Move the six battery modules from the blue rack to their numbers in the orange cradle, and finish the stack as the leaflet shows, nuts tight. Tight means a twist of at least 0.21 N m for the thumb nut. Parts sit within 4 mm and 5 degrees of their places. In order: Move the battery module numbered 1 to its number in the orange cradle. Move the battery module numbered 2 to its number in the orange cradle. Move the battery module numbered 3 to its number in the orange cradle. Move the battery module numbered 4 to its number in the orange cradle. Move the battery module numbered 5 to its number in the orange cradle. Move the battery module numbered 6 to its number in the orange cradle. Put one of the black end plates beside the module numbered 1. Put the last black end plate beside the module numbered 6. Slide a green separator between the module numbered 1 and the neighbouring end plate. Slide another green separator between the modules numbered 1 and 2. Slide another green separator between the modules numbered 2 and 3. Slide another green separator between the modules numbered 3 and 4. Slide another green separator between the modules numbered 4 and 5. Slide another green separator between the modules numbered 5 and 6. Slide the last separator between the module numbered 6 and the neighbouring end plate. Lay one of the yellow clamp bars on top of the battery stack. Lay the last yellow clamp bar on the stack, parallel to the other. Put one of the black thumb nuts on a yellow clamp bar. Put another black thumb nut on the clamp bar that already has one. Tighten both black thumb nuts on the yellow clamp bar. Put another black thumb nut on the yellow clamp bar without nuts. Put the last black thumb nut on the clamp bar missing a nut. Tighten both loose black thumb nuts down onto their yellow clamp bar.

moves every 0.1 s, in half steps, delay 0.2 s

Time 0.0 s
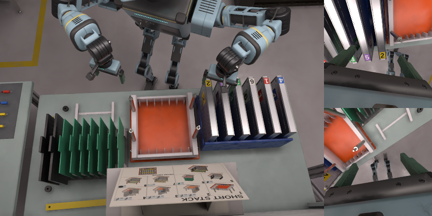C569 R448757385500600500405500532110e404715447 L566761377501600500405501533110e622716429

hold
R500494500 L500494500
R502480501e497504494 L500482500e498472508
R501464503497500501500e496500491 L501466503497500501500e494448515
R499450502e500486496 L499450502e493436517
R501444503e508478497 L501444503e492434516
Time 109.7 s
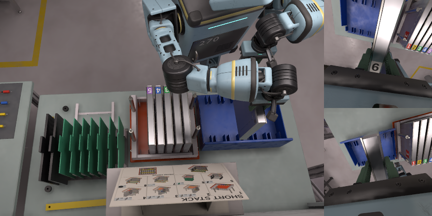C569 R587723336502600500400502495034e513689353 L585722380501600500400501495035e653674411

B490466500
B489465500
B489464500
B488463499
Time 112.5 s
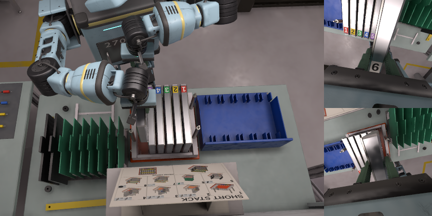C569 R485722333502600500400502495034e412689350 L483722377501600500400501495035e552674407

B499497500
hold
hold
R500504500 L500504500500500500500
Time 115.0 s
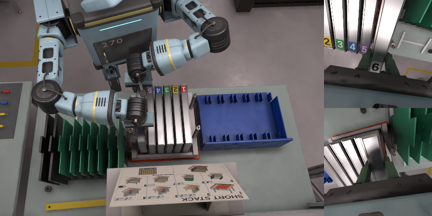C569 R483771332502600500400502495034e406714343 L481771376501600500400501495035e552695396

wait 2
L501488503498500499500
R500486504497498501500
R498498504 L499498502
R496516503498498499500 L496516503499500497500
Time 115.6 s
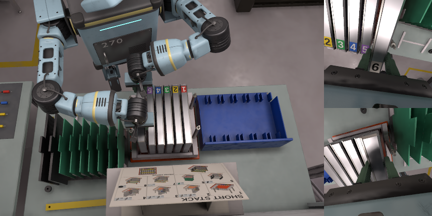C569 R483771332502600500400502495034e406714343 L482770376501600500400501495035e553695396

R494532503e492518498 L495530502e484516487
R493534501499500497500e492518498 L493532501500500496500e482516486
R492528503e489514499 L493528501e480512487
R492522503499500497500e489512499 L492520503500500496500e481508488
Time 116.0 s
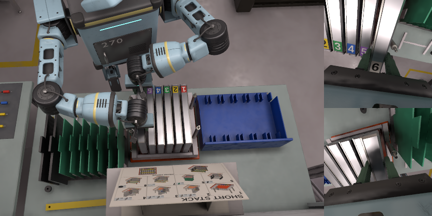C569 R483778332503600499400503495034e405718343 L481777376502600500400502495035e550699393

R494516503499500497500e491510500 L494516503e482508491
R496514503e494508499 L495514502499500497500e484508492
R496512503e498506499 L497512501e489508494
R498514504500500500500e502506501 L499512502e494508495
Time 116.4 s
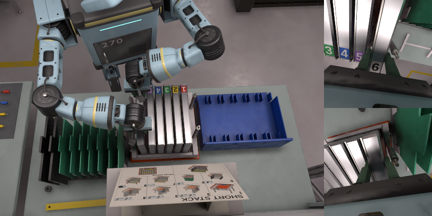C569 R482785331505600499400505495034e403722342 L480785375504600500400504495035e547702391

R501510503e506504501 L501508503e498506499
R503508504499500502500e510504503 L503508504e502506501
R503504504e508504502 L503504504499500502500e500504500
R501498503e504500500
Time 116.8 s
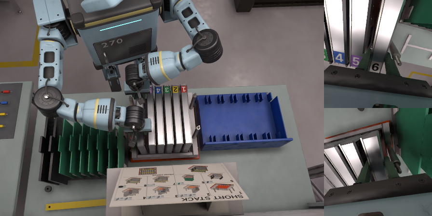C569 R482790331505600499400505495034e404724343 L480790375505600500400505495035e547705390

Re500496500
hold
hold
R499504502500500500510 L499502502500500500510
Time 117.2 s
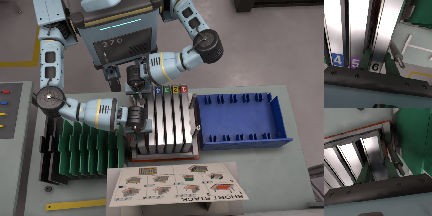C569 R482791332505600499400504495034e404724343 L480791376504600500400504495035e547706391

R499504502500500500504 L499502502500500500504
hold
hold
R500492500 L500490500499500502500
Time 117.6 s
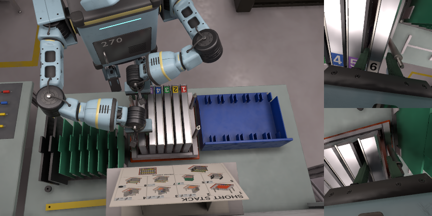C569 R482791332505600499400505495038e404725343 L480791376504600499400504495039e547706391

R500476500 L500468500500500504500
R500458500e495472497 L500444500500500504500e516466513
R499450502 L504432502e512456515
R496446500 L505436503e513460518
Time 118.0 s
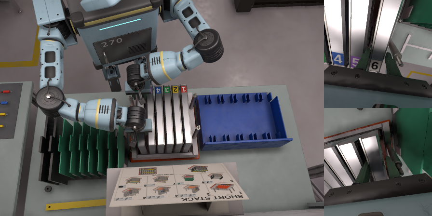C569 R482789332504600499400504495038e404722343 L480787376502600500400502495039e549703392

R493436496 L512448504
R481442492500500500491 L521460507
R465460486 L535472511
R444476477500498500500 L552476514
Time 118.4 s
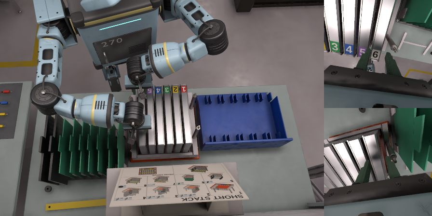C569 R481777331505600499400505495036e402716343 L482774376501600499400501495039e553696396

R423486466500496500500 L570476521
R410494461500496500500 L584480529
R403496460499496502500e417494508 L592484531e580494571
R401496461499496502500e419494512 L594488532e578498579
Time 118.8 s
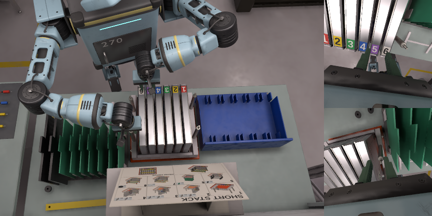C569 R467773326505600499400505493029e387716343 L494770380501600500400501495039e566695406

R402496459499496502500e421498517 L595490534e574504587
R400498459502496501500e425502522 L596488537
R402496459502496501500e432502523 L594486536
R402496459499496502500e435502525 L590484536
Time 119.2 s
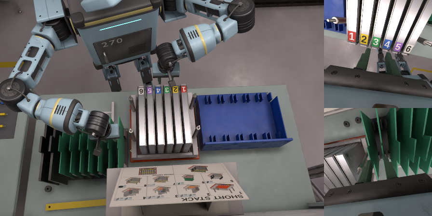C569 R446772317504600499401504490029e370715347 L515767387501600500400501495039e583696425

R400498459499496502500e440502525 L583486535
R400496459e443502527 L569484527
R400498459500498500500e450504526 L552488521
R400496459499496502500e457502525 L532492512
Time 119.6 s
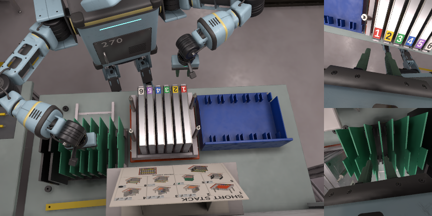C569 R424772308503600499401503487029e357716352 L534764395501600500400501495039e593700445

R400498459499496502500e463502523 L513496505
R402500458499496502500e468504522
R401498457499496502500e473502517
R400496459500496500500e478500516
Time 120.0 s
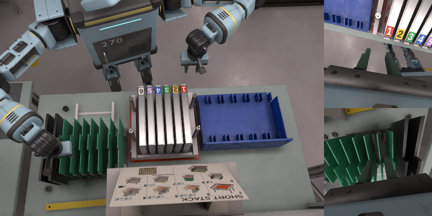C569 R402772299502600499401502485029e348717357 L539763398501600500400501495039e595701450

R400498459500496500500
R398494458499496502500
R400500459
R404500459499496502500
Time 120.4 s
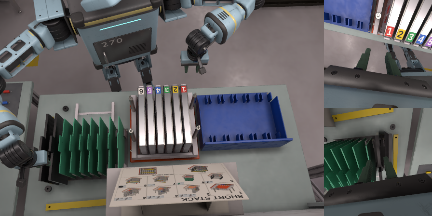C569 R380771290502600499402502481029e345717360 L539763398501600500400501495039e595701450

R414498462
R425498467499496502500
R442498476
R465498486
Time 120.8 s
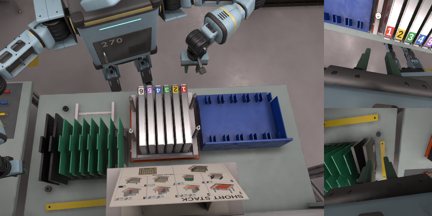C569 R360771282501600499402501479029e347718358 L539763398501600500400501495039e595701450

R488498493
hold
hold
hold
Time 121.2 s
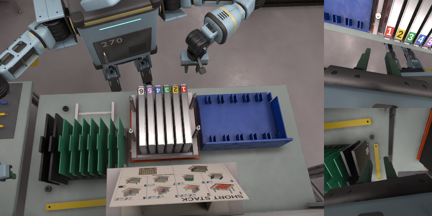C569 R353771280501600499402500478029e349718357 L539763398501600500400501495039e595701450

hold
R500502496 L501500498
hold
L501500498
hold
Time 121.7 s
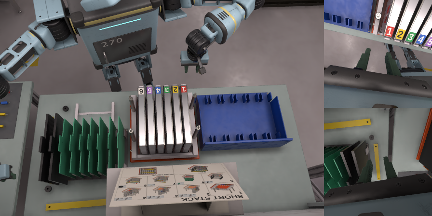C569 R353771279500600499402500478029e349718357 L539763397501600500400501495039e595701450

hold
hold
B500502499
B500507497
B499512495
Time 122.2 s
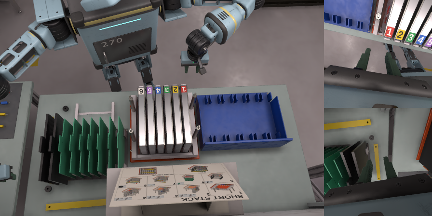C569 R353771279500600499402500478029e349718357 L539763397501600500400501495039e595701450

B499517494
B499521492
B499525490
B498529489
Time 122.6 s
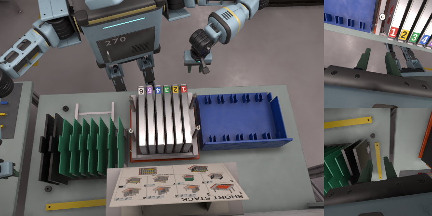C569 R357771284500600499402500480029e354718361 L545763398501600500400501497039e601701450

B498532488
B498534487
B499536486
B499537485
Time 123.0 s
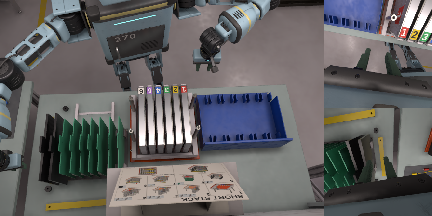C569 R363771292500600499401500484029e363718370 L556763400501600500400501500039e614701449

B498537485
B498537485
B498536486
B498535487
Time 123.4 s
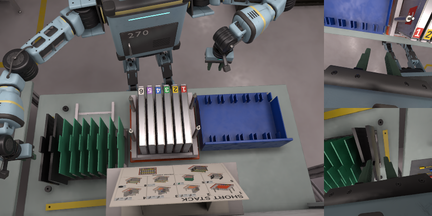C569 R372771302500600499401500488029e375718380 L568763401501600500400501505039e628701448

B498533487
B499530488
B499527489
B499523491
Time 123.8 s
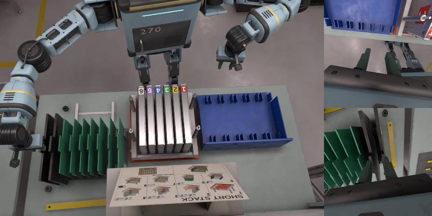C569 R380771311500600499400500492029e386718388 L580763402501600500400501509039e642701446

B499519493
B499514495
B499509496
B500504498
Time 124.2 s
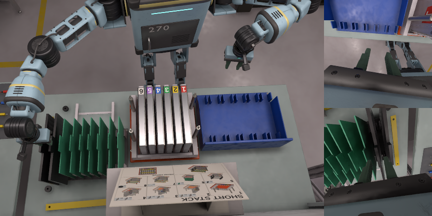C569 R385771316500600499400500494029e392718393 L587763402501600500401501511039e650701445

hold
hold
hold
hold
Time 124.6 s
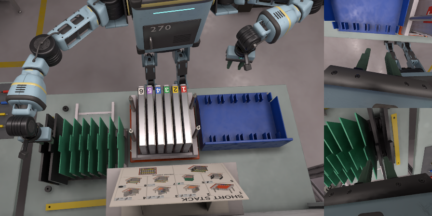C569 R385771316500600499400500495029e393718393 L587763402501600500401501511039e650701445

R499518502
R499538502
R496552503
R497552501
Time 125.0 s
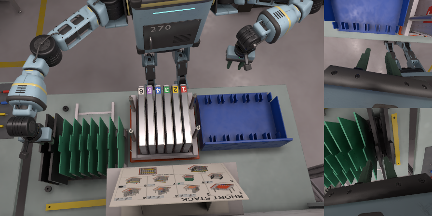C569 R385775317500600499400500495029e393720393 L588763402501600500401501511039e650701445

R497546501
R499536502
R499520502
hold
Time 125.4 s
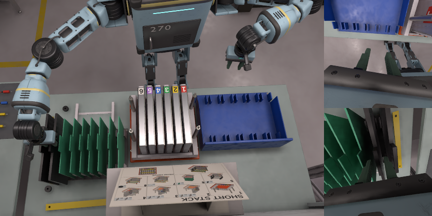C569 R384785317500600499400500494029e393724394 L588763402501600500401501511039e650701445

hold
R500500500500500500470
hold
hold
hold
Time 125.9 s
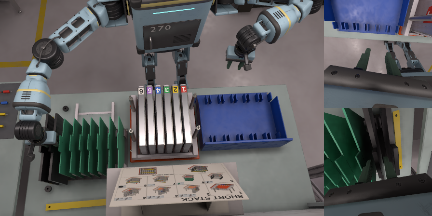C569 R384786317500600499400500495015e393725394 L588763402501600500401501511039e651701445

R500498500
R500484504
R500468509
R501446512500500500500
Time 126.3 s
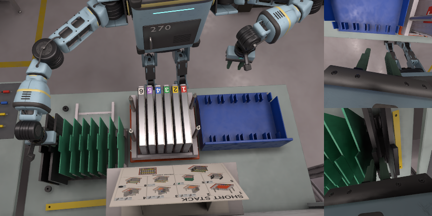C569 R384786317500600499400500495010e392725394 L588763402501600500401501511039e651701445

R502430510
R504408509
R503398511e493462510
R501388516e490458515
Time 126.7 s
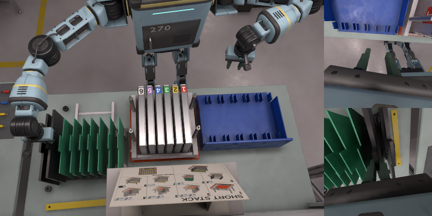C569 R384774319500600500400500495010e390720396 L587763402501600500401501511039e651701445

R500388525e486460522
R500386534e485462524
R502386539e485464528
R501386541e488468523
